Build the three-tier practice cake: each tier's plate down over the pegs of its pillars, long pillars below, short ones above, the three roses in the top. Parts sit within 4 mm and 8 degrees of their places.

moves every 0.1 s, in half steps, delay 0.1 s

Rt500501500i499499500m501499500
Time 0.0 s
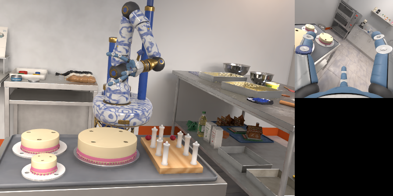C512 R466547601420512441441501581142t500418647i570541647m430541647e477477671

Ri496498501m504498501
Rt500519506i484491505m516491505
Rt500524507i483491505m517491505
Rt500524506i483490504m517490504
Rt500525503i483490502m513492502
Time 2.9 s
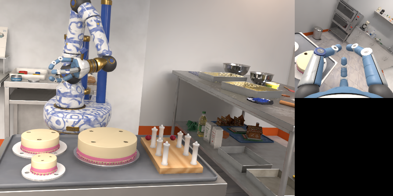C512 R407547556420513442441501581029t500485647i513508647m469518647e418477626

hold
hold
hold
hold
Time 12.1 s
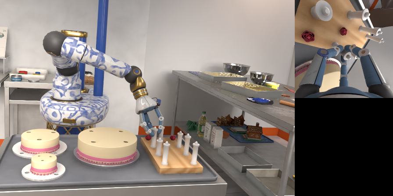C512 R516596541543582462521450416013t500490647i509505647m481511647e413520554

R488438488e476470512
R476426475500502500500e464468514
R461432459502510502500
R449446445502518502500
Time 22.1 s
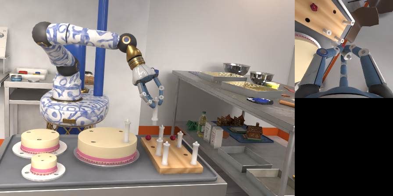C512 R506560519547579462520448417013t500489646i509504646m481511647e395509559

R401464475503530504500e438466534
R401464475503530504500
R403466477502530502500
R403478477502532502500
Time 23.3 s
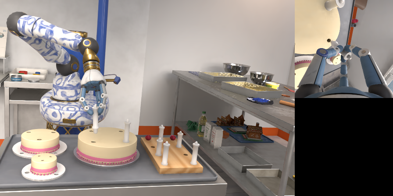C512 R461572508524581447480450416013t500489646i509504646m481511647e371505570

hold
hold
hold
hold
R500504500498500502500
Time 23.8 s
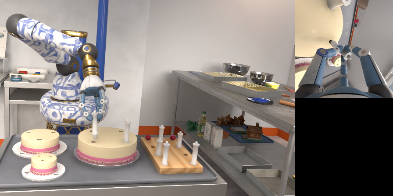C512 R461576508524581447480450415013t500489646i509504646m481511647e371507569

R500508500497500507500
R502508502497500507500
R500508502497500507500
R500508500
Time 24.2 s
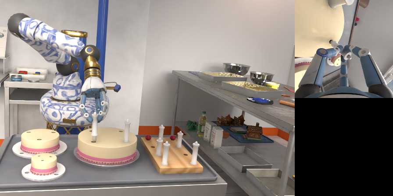C512 R461578508521581445482448417013t500489646i509504646m481511647e374506568

R500508500
R500510500
R500512500
R500514500
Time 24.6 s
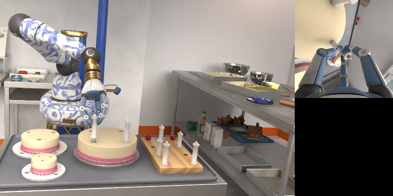C512 R461580508520581445483447417013t500489646i509504646m481511647e374506567

R500516500
R500518500
R500518500
hold
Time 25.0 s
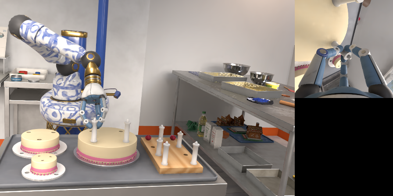C512 R461583508520581445483447417013t500489646i509504646m481511647e375508566

hold
hold
R500502500t500495500i504502500m491505500
Rt500492500i507504500m493504499
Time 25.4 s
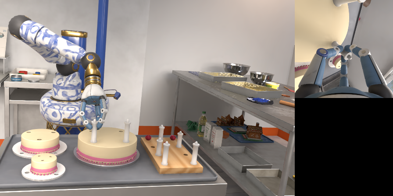C512 R461584508520581445483447417014t500489646i510505646m480512647e375508566

Rt500489500i507504499m493504498
R500500500t500496500i504503500m491505499
Rt500502501i500500501m493504501
Ri498499501m496502501
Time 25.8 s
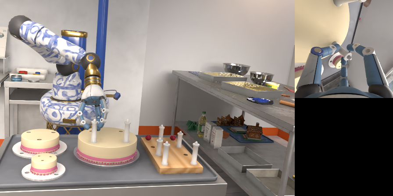C512 R461584508520581445483447417031t500481646i515509646m471517646e375508566

hold
hold
hold
R503492508
R504484516
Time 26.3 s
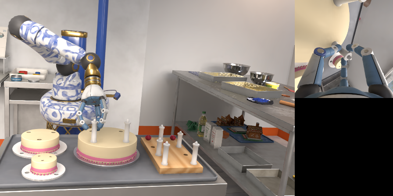C512 R461584508520581445483447417029t500484647i514508647m469518647e375508566

R500468524e490484516
R494452525e485478523
R511440519
R538440510500498500500
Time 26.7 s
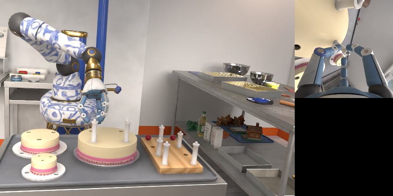C512 R461577513520581445483447417029t500484647i513508647m469518647e373504569

R568464506500490500500
R590490506500482498500e554512469
R598506505499480496500e561524462
R602512504499482496500e565524464
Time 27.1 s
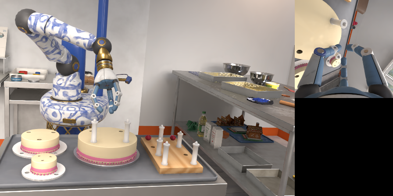C512 R474569515524581446488447416029t500484647i513508647m469518647e382502567

R600514505497482496500e570524467
R600514507497482496500e570528471
R600514507499484496500e573530475
R600516505500484498500e576532478
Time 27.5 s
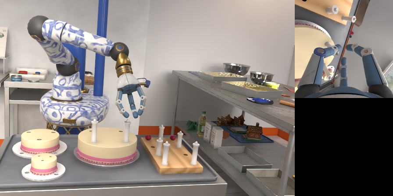C512 R497572516533580449499447415029t500484647i513508647m469518647e397508560

R600516505497482496500e574532482
R598516505497484496500e573534487
R598516505497482496500e575538490
R600520503499482496500e574542495
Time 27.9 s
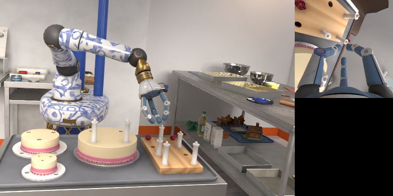C512 R519576517540579454508447416029t500484647i513508647m469518647e414515556

R595526499499484496500e575546499
R587532497497486496500e571548501
R564534494
R539530492
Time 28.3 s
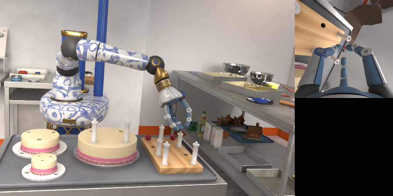C512 R541582517547578459518446418029t500484647i513508647m469518647e434526556

R515518494
hold
hold
hold
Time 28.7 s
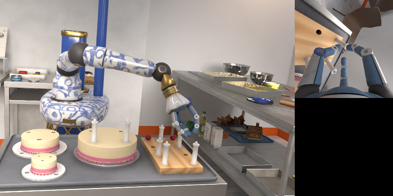C512 R545586516547578459518446418029t500484647i513508647m469518647e436528556

R509512491
R518524483
R521532481
R520532483
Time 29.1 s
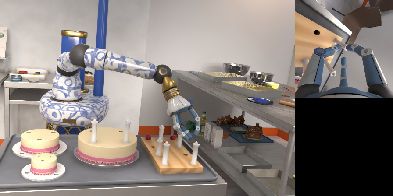C512 R547588514547578459518446418029t500484647i513508647m469518647e438531556

R516528485
R514524488
R508518487
R504514485
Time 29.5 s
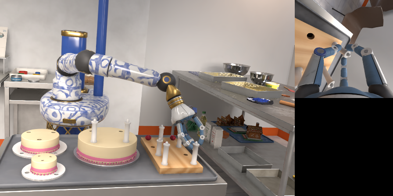C512 R550594510547578459518446418029t500484647i513508647m469518647e443536557

R500506490
hold
R498500500
hold
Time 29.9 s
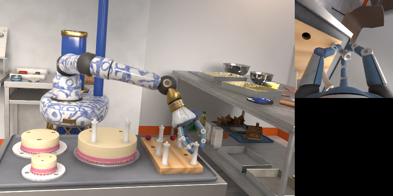C512 R551596508547578459518446418029t500484647i513508647m469518647e444538558

Rt500506500i495497500m508495500
Rm509495501
Ri496498500m509495501
Rm508496500
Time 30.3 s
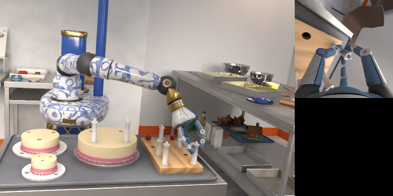C512 R551597508547578459518445418018t500489647i510505647m475514647e444538558

hold
Rm507496498
Rt500501499i498500499m509494496
Ri497500499m511493495
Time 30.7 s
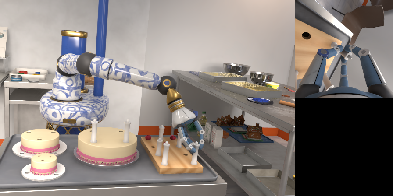C512 R551597508547578459518445418014t500490647i510505647m479512648e444538558

Rt500502498i496501499m512492494
Rt500503498i495501499m512492494
Rt500504498i494502498m513492494
hold
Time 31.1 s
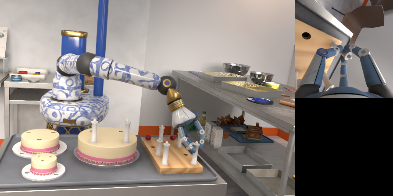C512 R551597508547578459518445418013t500489646i509504647m480511647e444538558

hold
R500474500500498500500
R498448500
R485424508
